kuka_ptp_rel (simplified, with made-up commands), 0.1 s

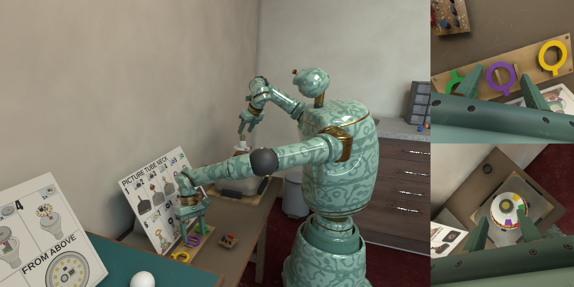R joints 137 15 -93 113 -129 137 92, 443 -84 315, 32 -37 -87, -76 -64 0, 50. L joints 105 37 -117 60 124 -95 6, 610 388 37, -15 22 -97, 72 70 5, 65. Torso joints 199. Base. Camera 431 1243 665, 11 -95 -30, -99 -12 0

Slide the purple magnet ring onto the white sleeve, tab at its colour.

R: PTP_REL {A1 -0.01, A2 2.26, A3 -0.03, A4 -0.38, A5 0.20, A6 -2.30, A7 -4.00}
L: PTP_REL {A1 -0.12, A2 -0.13, A3 0.04, A4 -0.11, A5 -0.05, A6 0.07, A7 0.02}
